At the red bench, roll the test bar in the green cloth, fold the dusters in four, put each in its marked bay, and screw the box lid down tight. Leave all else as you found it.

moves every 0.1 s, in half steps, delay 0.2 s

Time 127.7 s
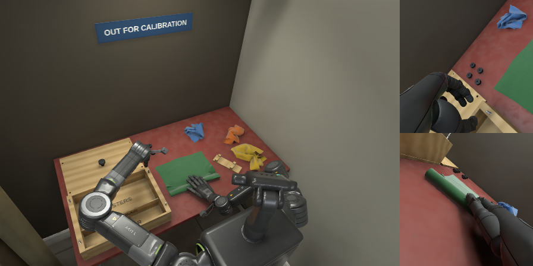C544 R523805442474590534445457572029t556605573i527643597m505653602r482645597l460623585e616745441 L457750450500600500516500401024t515472624i524434625m506433626r490460566l479461560e436692351

R510500483
R510502483498500501500
R510500483
R512500482
R512502482
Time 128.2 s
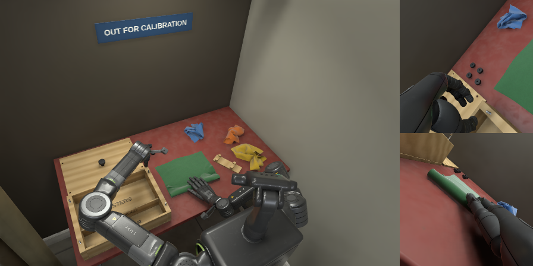C544 R524805439474590534445457572029t556605573i527643597m505653602r482645597l461624584e617746440 L457750450500600500516500401024t515472624i524434625m506433626r490460566l479461560e436692351

R511502485
R511502485
R512502482
R512502482
R512502482
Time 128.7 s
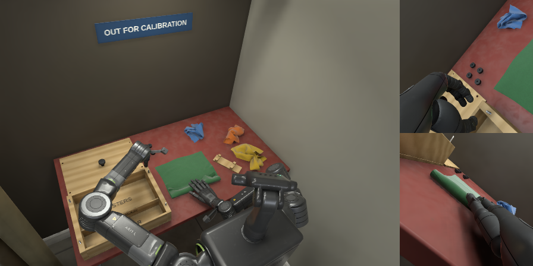C544 R527805435474590534445457572029t556605573i527644596m505653602r482645597l461625583e618748439 L457750450500600500516500401024t515472624i524434625m506433626r490460566l479461560e436692351

R512502482
R512502482
R512502482
R511504485
hold
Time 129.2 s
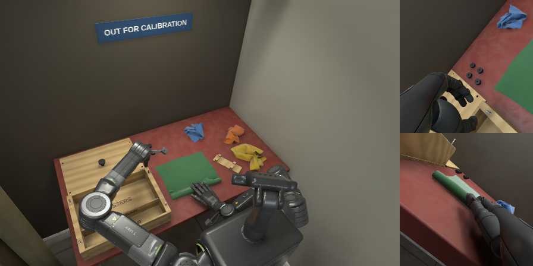C544 R529805431474590534445457571030t556605573i527645595m505653602r482645597l461625582e619750438 L457750450500600500516500401024t515472624i524434625m506433626r490460566l479461560e436692351

R505504496
hold
hold
hold
hold
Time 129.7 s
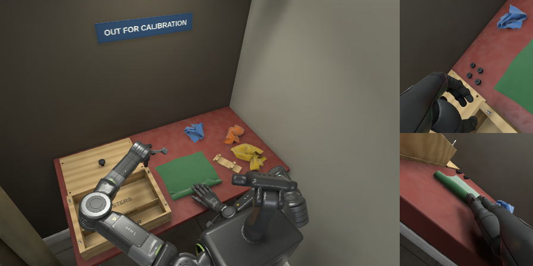C544 R530805429474590535445456571030t556605573i527646594m505653602r482645597l461625583e619751437 L457750450500600500516500401024t515472624i524434625m506433626r490460566l479461560e436692351

hold
hold
hold
hold
hold
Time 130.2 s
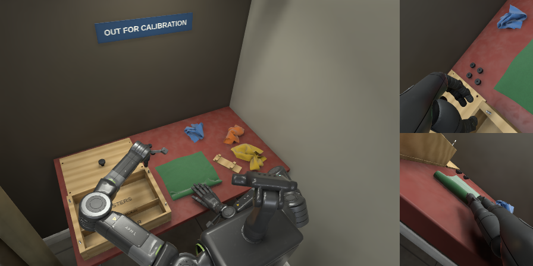C544 R530805429474590535445456571030t556605573i527646594m505653602r482645597l461625583e619751437 L457750450500600500516500401024t515472624i524434625m506433626r490460566l479461560e436692351

hold
hold
hold
hold
hold
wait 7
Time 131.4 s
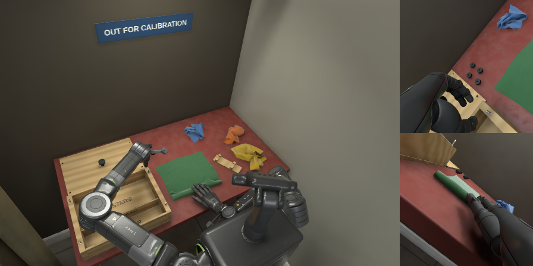C544 R530805429474590535445456571030t556605573i527646594m505653602r482645597l461625582e619751437 L457750450500600500516500401024t515472624i524434625m506433626r490460566l479461560e436692351

hold
hold
Rl499497503
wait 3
Rl499498503
hold
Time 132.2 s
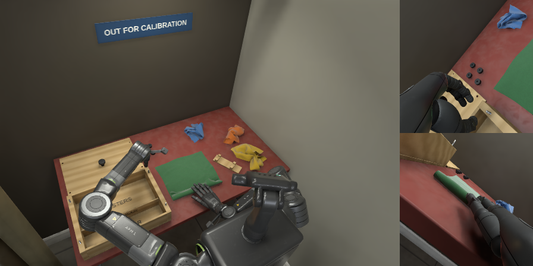C544 R530805429474590535445456571030t556605573i527646594m505653602r482645597l461625582e619751437 L457750450500600500516500401024t515472624i524434625m506433626r490460566l479461560e436692351

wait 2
Rl499497503
hold
R499502503
R497502508
R495504513
R495502513l500497504
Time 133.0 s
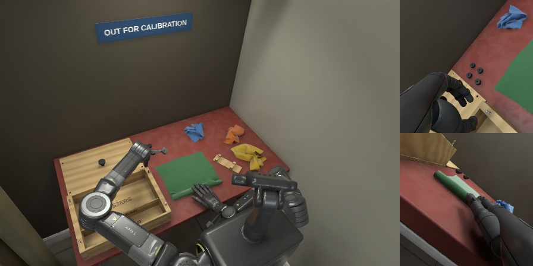C544 R530805429474590535445456571030t556605573i527646594m505653602r482645597l460625582e619751437 L457750450500600500516500401024t515472624i524434625m506433626r490460566l479461560e436692351

R497502508l500496505
Rl500495506
hold
Rl500494506
Rl500494506
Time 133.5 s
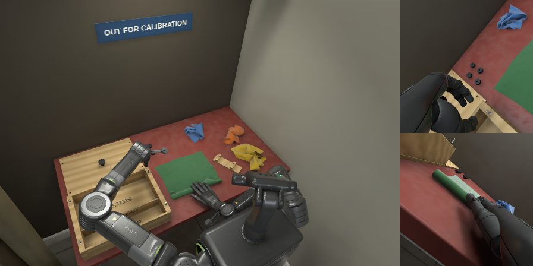C544 R529805431474590535445457571029t556605573i527644596m505653602r482645597l460625583e619750438 L457750450500600500516500401024t515472624i524434625m506433626r490460566l479461560e436692351

Rl500493507
Rl499494507
R502492499l499496505 L513504495503500501500t500506500i500494500m500495500
R502472499 L535516490506502504500t500507500i500493500m500494500
R503456507497498497500l500497504 L552524485509504505500
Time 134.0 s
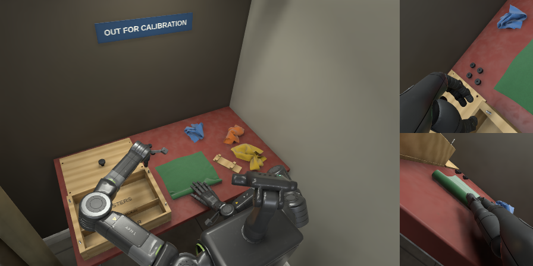C544 R529805431474590535445456571029t556605573i527644597m505653602r482645597l460623584e619750438 L457750450500600500516500401024t515472624i524434625m506433626r490460566l479461560e436692351

R506450519496492495500l500501499e517454521 L559526481509504505500
R508454529494488492500l501503497 L557524480509504505500
R507470521495492493500l500504495 L536516487
hold
L502498499
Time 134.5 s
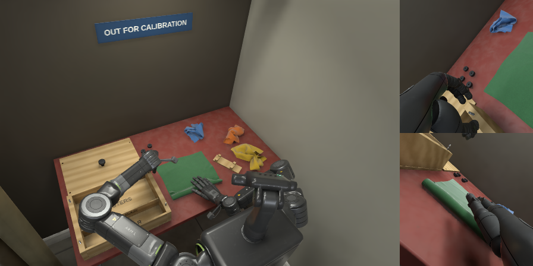C544 R530796435476592531440461570029t556605573i527643597m505653602r482645597l460621588e623742442 L468756447496600507514507401037t515479624i524427626m506427626r490460566l479461560e435694351

R499498498 L501498497
Rl500502498
Rl500502497 L501498497
Rt505496502i500498503m500499501l500501498
Rt519479513i499488512m500491508r500488511l500497503
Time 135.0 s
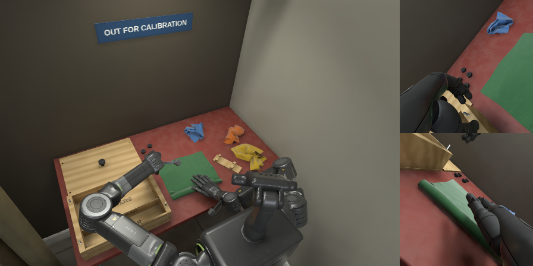C544 R530794436477593530439462569029t556605573i527643597m505653602r482645597l460624584e624740442 L470757446496600507513508401037t515479624i524427626m506427626r490460566l479461560e435695351

Rt520451532i498476521m501475518r503444523l503476518
Rt497424544i497468522m502467519r506406499l512434516
Rt453410539m502467514r507414458l518421482
Rt445432521i499485507m501477506l513444460
Rt452455506r503485466l510482463
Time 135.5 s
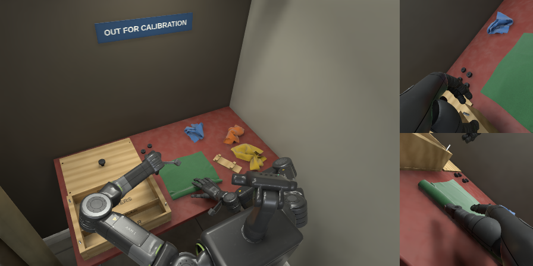C544 R530793436476592530439461569051t576559604i525621617m506630619r484593619l465595602e624740442 L470757446496600507513508401037t515479624i524427626m506427626r490460566l479461560e435695352

Rt461455496r500498492l504499485
Rt467452490r500500495l502500495
Rt468448486l501500498
Rt465449484r500500498
Rt465451481r500500499
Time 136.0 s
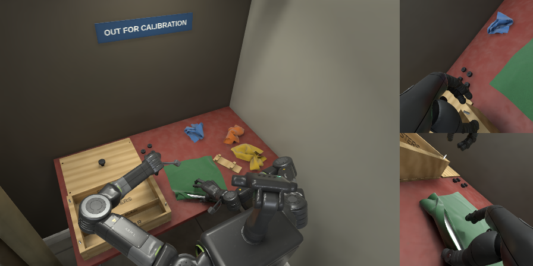C544 R528789435473592528440461570074t536516625i523603625m507607625r490540569l479539561e624738443 L470757446496600508513508401037t515479624i524427626m506427626r490460566l479461560e435695351

Rt467452479
R502500504501500502500t473465480i500499500m500495500
Rt486484486 L502500504
R493492503t499501500
Rt513516512
